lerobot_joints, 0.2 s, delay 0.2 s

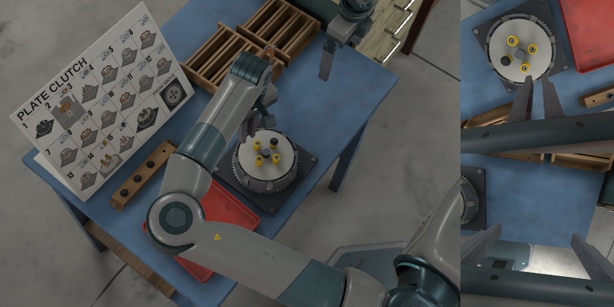R joints 116 49 -102 118 -72 89 -113, 511 -245 979, 0 0 -100, 0 -100 0, 128. L joints 98 22 -89 102 -83 93 -114, 572 44 923, 0 0 -100, 24 97 0, 16. Torso joints 593. Camera 191 574 2140, 28 -34 -90, -77 -63 0
{"right_j1.pos": 116.1, "right_j2.pos": 49.0, "right_j3.pos": -102.3, "right_j4.pos": 118.2, "right_j5.pos": -71.6, "right_j6.pos": 88.9, "right_j7.pos": -112.8, "right_grip.pos": 100, "left_j1.pos": 97.6, "left_j2.pos": 22.0, "left_j3.pos": -88.5, "left_j4.pos": 101.7, "left_j5.pos": -82.7, "left_j6.pos": 92.8, "left_j7.pos": -113.9, "left_grip.pos": 12, "t1.pos": 592.7}

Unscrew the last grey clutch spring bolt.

{"right_j1.pos": 116.0, "right_j2.pos": 49.0, "right_j3.pos": -102.4, "right_j4.pos": 118.2, "right_j5.pos": -71.7, "right_j6.pos": 88.8, "right_j7.pos": -112.8, "right_grip.pos": 100, "left_j1.pos": 94.7, "left_j2.pos": 17.1, "left_j3.pos": -87.0, "left_j4.pos": 107.3, "left_j5.pos": -84.7, "left_j6.pos": 92.7, "left_j7.pos": -147.5, "left_grip.pos": 12, "t1.pos": 593.5}
